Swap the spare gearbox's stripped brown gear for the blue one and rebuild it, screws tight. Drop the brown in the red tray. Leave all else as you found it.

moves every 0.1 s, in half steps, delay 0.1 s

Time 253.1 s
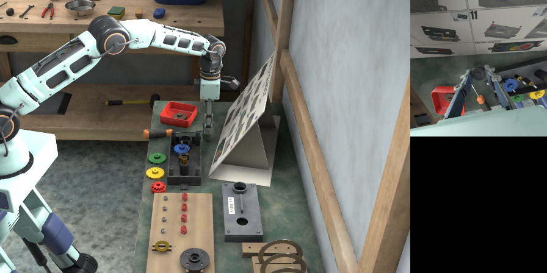C534 R505746634500600500503500400036e436649587

hold
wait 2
R500488500
R500470502
R500442502
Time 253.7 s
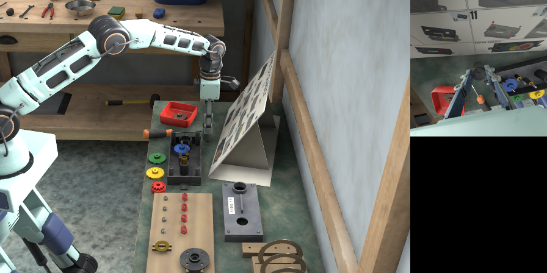C534 R505746634500600500503500400035e436649587

R498422500
R494420494
R483434487
R463460472
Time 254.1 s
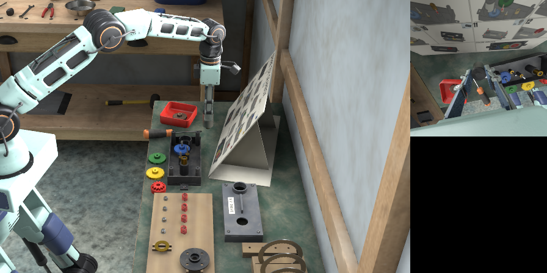C534 R505731634500600500503500400035e433644585

R444476457
R435486447
R437494449
R454512464
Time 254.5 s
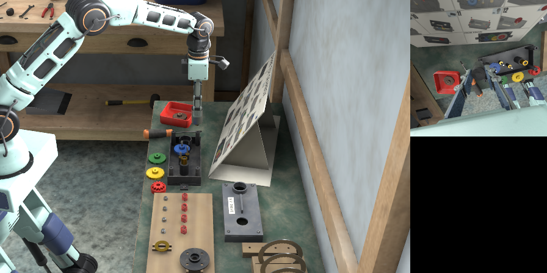C534 R494725625501600500503500400035e424628578

R471524479
R488528491
R498522496
R500512498
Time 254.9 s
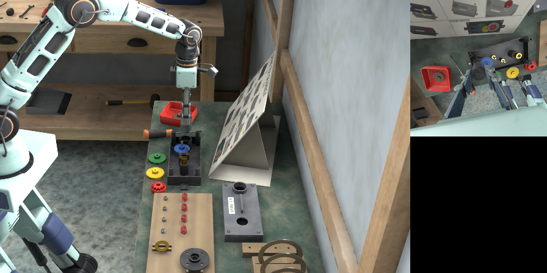C534 R488729620500600500503500400035e420624575

R500502500
hold
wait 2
R500500500
R498504500
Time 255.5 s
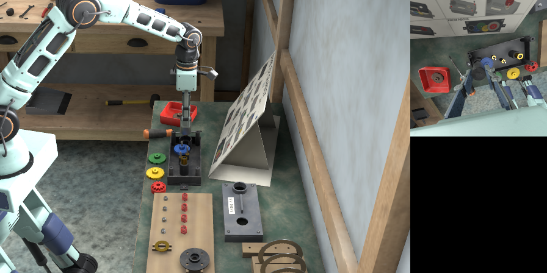C534 R488731620500600500503500400035e421624575

R498508500498500500500
R500510500
R500510500
R500510500
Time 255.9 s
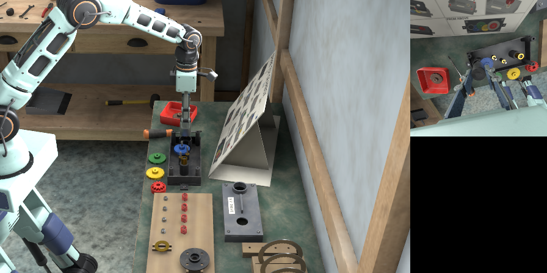C534 R487732620500600499503499400035e421625576

R500510500
R500510500
R500510500
R500508500
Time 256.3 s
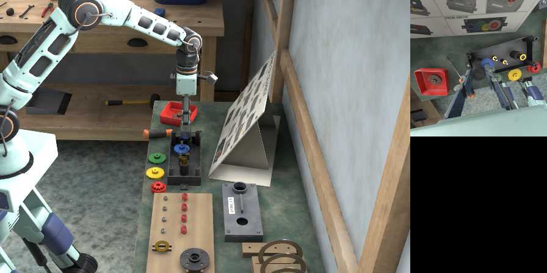C534 R488735620500600499503499400035e422626577

R500508500
R500510500
R498510500
R498510500
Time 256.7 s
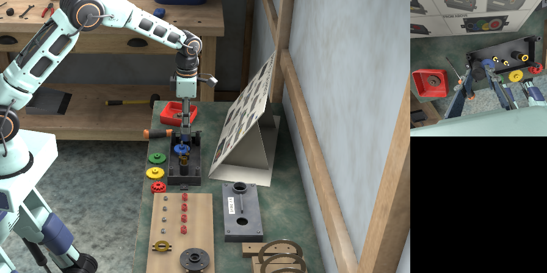C534 R488737620500600499503499400035e423627577

R500510500
R500510500
R500510500
R500510500
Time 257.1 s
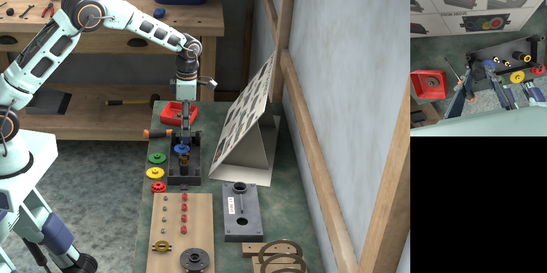C534 R487740620500600499503499400035e424627577

R500508500
hold
R500500500
hold
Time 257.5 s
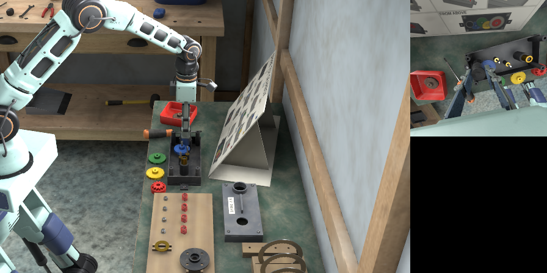C534 R487741620500600499503499400035e424628578

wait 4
R500500500500500500514
hold
hold
hold
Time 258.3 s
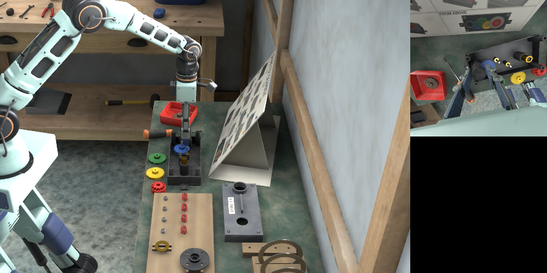C534 R487741620500600499503499400045e424628578

hold
hold
R500486500
R500470500
R496454498500502500500
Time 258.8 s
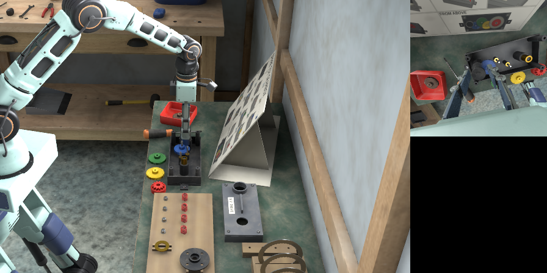C534 R487740620500600499503499400049e424627577

R490448495500506500480
R475464483500514500500
R457492472500522500500
R436518459500534500500
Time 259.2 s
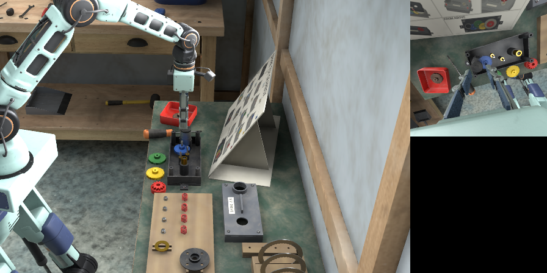C534 R485731618500600499497499400037e419622575

R421530450500542500500
R426538454500538500500
R442546463500530500500
R465558478500518502500
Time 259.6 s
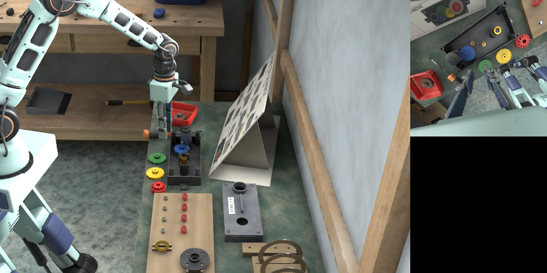C534 R470736608501600500471500404029e409615571

R486560491
R498548498
R500532500500500500500
R500512500
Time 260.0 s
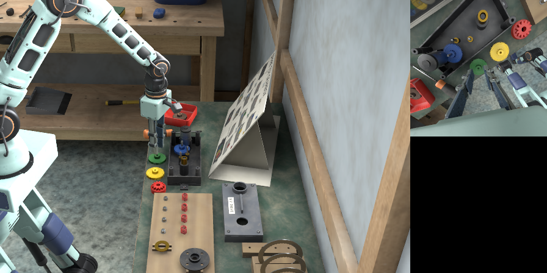C534 R466749605500600500463500407029e412617573

hold
R500500500
hold
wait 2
R500510500
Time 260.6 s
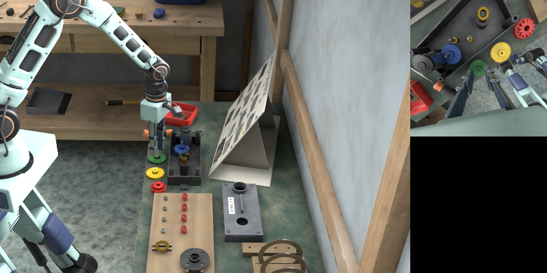C534 R465750605500600500463500407029e413617573

R500522500
R500526500
R500522500
hold
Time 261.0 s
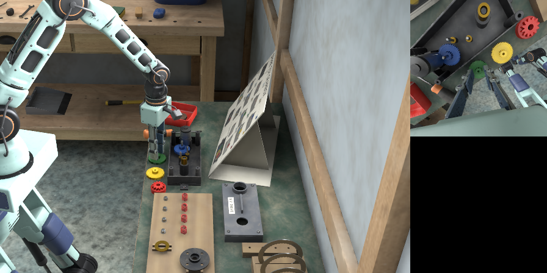C534 R465754605500600500463500407029e415619574

hold
R500502500500500500471
hold
hold
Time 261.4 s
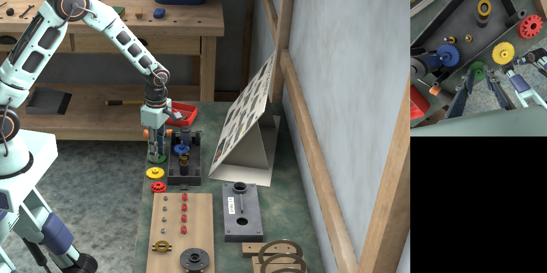C534 R466755605500600500463500407028e415620575

hold
R500500500
hold
hold
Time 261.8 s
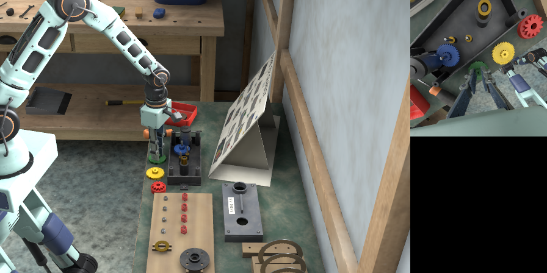C534 R466755605500600500463500407015e415620575

hold
R500486500
R500470500
R500444500
R502424500
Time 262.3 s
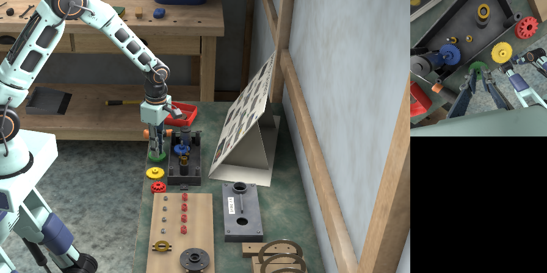C534 R465751605500600500463500407015e414618574

R510424500500496500500
R524438499500488502500
R552460499500476502500
R576476496500464500500
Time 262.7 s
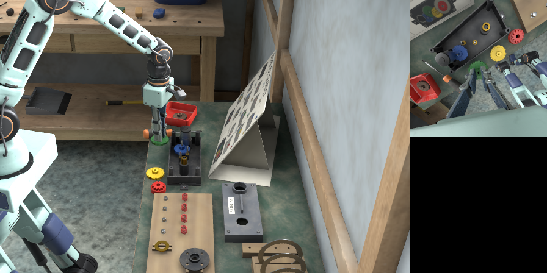C534 R469736605500600500469500405015e408613569

R584488496500460500500
R580494496500464500500
R558510499500474498500
R536522498500482498500
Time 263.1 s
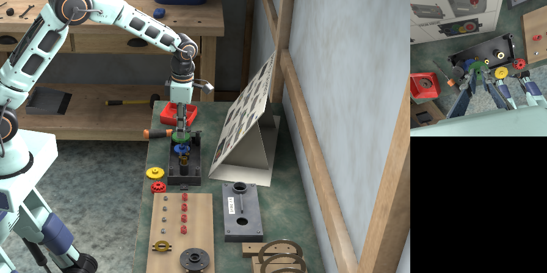C534 R487733605499600500496500400015e418619569

R516526499
R504522500
R500514500
hold
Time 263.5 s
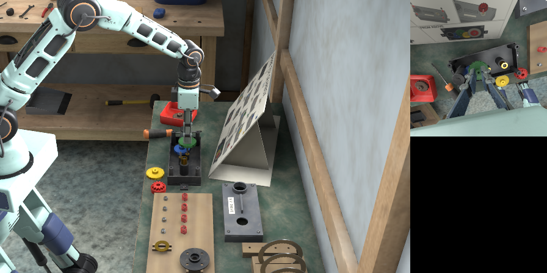C534 R490738605500600500502500400015e423623569

hold
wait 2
R500502500
R500504498
R500508498
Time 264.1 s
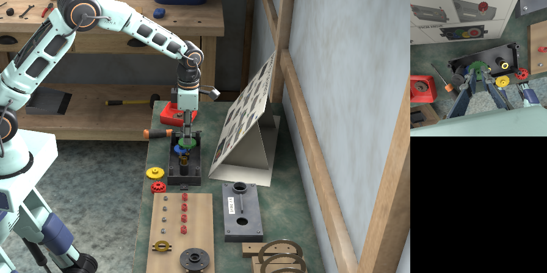C534 R490739605500600500502500400015e423623570

R500510500
R500512500
R500512500
R500512500
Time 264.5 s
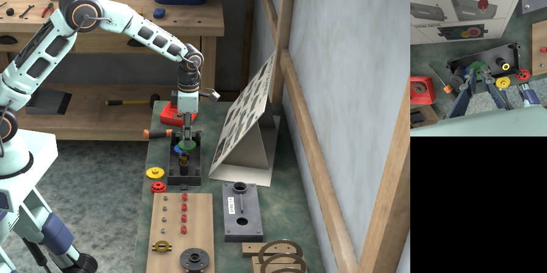C534 R489741604500600500502500400015e423624570

R500510500
R500510500
R500510500
R500512500
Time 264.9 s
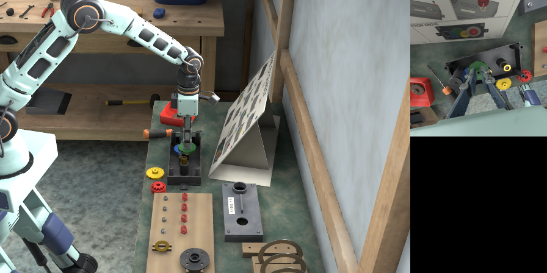C534 R489744604500600500502500400015e424625570

R500512500
R500512500
R500510500
R500510500
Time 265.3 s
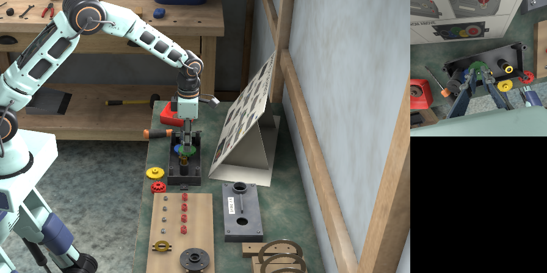C534 R490746604500600500502500400015e425626571

R500510500
R500512500
R500512500
R500510500
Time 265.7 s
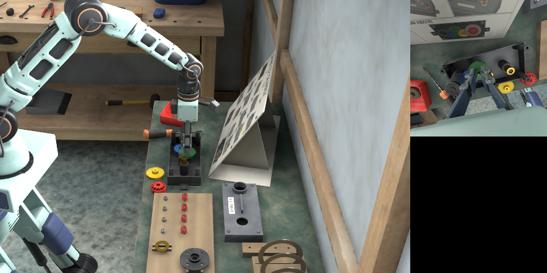C534 R490748604500600500502500400015e426627571

R500500500
hold
hold
hold
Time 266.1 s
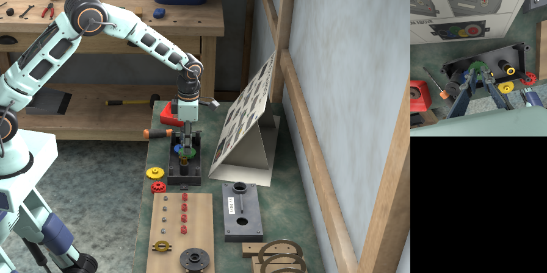C534 R490748604500600500502500400015e426627571

hold
hold
R500500500500500500515
hold
hold
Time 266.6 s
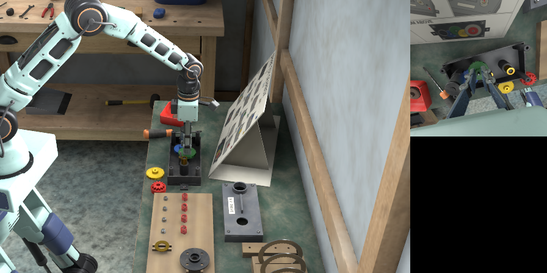C534 R490748604500600500502500400020e426627571

hold
hold
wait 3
R500488500
R498472498500498500500
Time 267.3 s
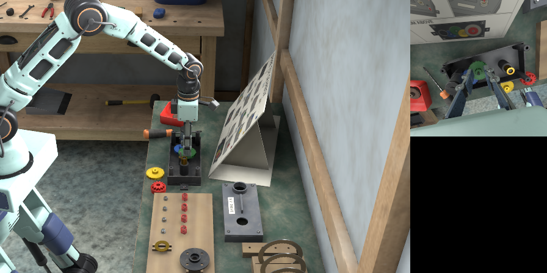C534 R490748604500600500502500400030e426627571

R494454494500496500500
R483448487500494500500
R463462472500488500500
R442482455500478500500
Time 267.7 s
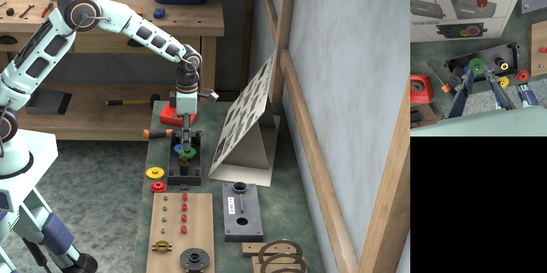C534 R488740603500600500504500400030e422622569

R425496444500472502500
R419502438500472502500
R429512445500476502500
R448524461500480502500
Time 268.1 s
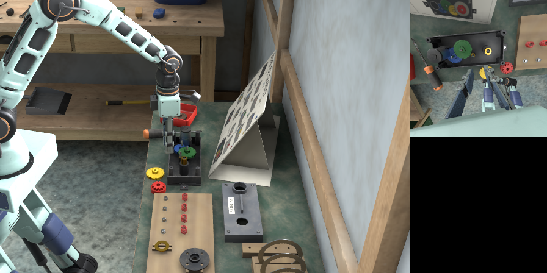C534 R473738591501600500523500403030e411613561

R471544477500488502500
R488554493
R496548498
R500530500
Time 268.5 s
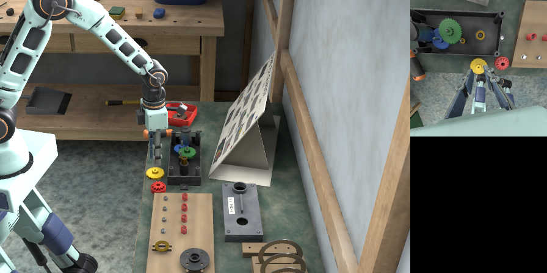C534 R466746585500600501532501405030e411612558

R500514500
hold
hold
hold
